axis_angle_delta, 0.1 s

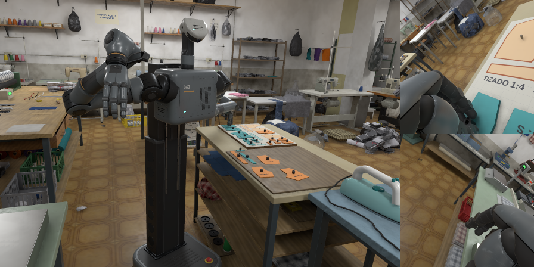R 331 -491 399, 0 0 -100, 82 -57 0, 96, tips 17 -13 122, 29 106 123, 6 107 125, -18 107 121. L -320 746 36, 0 5 -100, 55 -83 -4, 8, tips 17 -34 123, 24 -58 125, 6 -59 124, -14 -43 57. Base. Camera 1131 -904 583, -70 65 -28, 67 74 4

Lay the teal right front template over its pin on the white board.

right position: 0.0 0.0 0.0
left position: 0.1 0.0 0.9; gripper: 3.2; thumb: 0.0 1.4 0.1; index: 0.1 -1.4 -0.1; middle: 0.0 -1.3 0.0; ring: 0.0 0.1 0.5
base: 0.0 0.0 0.0
